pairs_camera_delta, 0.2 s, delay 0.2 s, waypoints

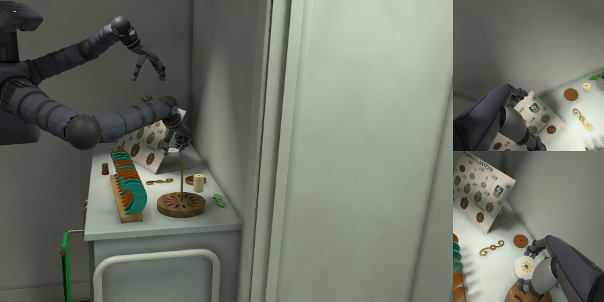R -195 -4 1580, -27 86 43, 58 -21 79, 45, tips 15 14 124, 24 75 125, 6 74 125, -10 42 56, -22 42 51. L -310 -290 1741, -5 96 28, -88 9 -46, 96, tips 15 12 123, 21 -106 124, 4 -106 125, -13 -107 122, -28 -104 102. Base. Camera 1592, 5 -96 -28

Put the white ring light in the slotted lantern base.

R: position x=+23 y=-22 z=-47 rotation rx=+0.2 ry=-3.4 rz=-1.0 grip=-14 thumb thumb_x=+1 thumb_y=+14 thumb_z=-2 index index_x=-1 index_y=-9 index_z=-1 middle middle_x=+0 middle_y=-6 middle_z=-2 ring ring_x=+0 ring_y=+0 ring_z=+1 little little_x=+0 little_y=+0 little_z=+0 | L: position x=-1 y=-1 z=+0 | base forward=+0 left=+0 turn_left=+0.0
